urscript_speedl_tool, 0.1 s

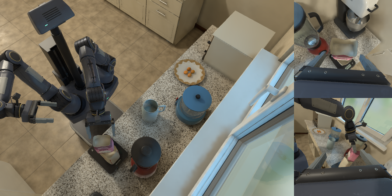R -417 934 397, 96 28 8, 20 -43 -88, 110. L -184 1019 314, 8 80 -60, -99 0 -13, 110. Camera 1364, 4 89 46, 100 -4 0

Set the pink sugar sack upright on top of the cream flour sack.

speedl(in_tool([0.001, -0.002, -0.002, 0.00, 0.00, 0.00]), a=5) # right
rq_move(0) # right
speedl(in_tool([-0.003, 0.006, -0.163, 0.00, 0.00, 0.00]), a=5) # left
rq_move(0) # left
